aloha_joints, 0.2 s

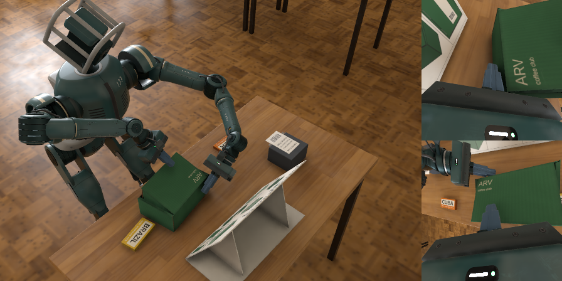R joints 132 26 -122 118 -87 39 77, 448 -10 171, 41 38 -83, 30 -91 -27, 0. L joints 77 32 -84 70 -49 58 -70, 565 44 68, -1 -81 -58, -100 1 0, 0. Torso joints 260. Base. Camera 1270 -723 1331, -48 54 -70, 75 66 0
[1.351, 0.563, -1.469, 1.215, -0.863, 1.016, -1.229, 0.00, 2.305, 0.456, -2.137, 2.056, -1.513, 0.681, 1.350, 0.00, 0.260, 0.000, 0.000, 0.000]

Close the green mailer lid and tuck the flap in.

[1.392, 0.566, -1.457, 1.186, -0.856, 1.068, -1.218, 0.00, 2.283, 0.444, -2.169, 2.093, -1.619, 0.648, 1.447, 0.00, 0.260, 0.000, 0.000, 0.000]
